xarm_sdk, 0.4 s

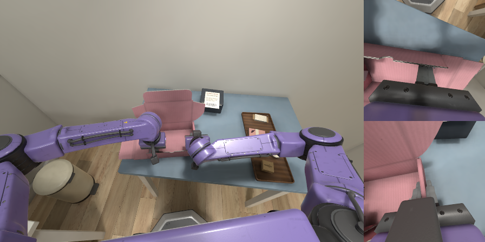R 474 -117 35, 71 -6 -71, -8 -100 0, 13. L 427 59 36, 9 0 -100, 9 100 0, 0. Base. Head -8 53. Camera 124 -10 634, 60 -8 -80, -14 -99 0
right.set_servo_cartesian([473.7, -116.9, 35.0, 179.8, -45.1, -4.3])
right.set_gripper_position(120)
left.set_servo_cartesian([427.1, 59.1, 36.0, 179.8, 5.0, 174.7])
left.set_gripper_position(0)
base.move(0.0, 0.0, 0.0)
head.move(-8.0, 53.0)

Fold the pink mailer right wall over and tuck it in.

right.set_servo_cartesian([474.9, -117.3, 35.1, 180.0, -45.2, -5.4])
right.set_gripper_position(3)
left.set_servo_cartesian([421.9, 56.9, 35.9, 179.9, 4.9, 174.7])
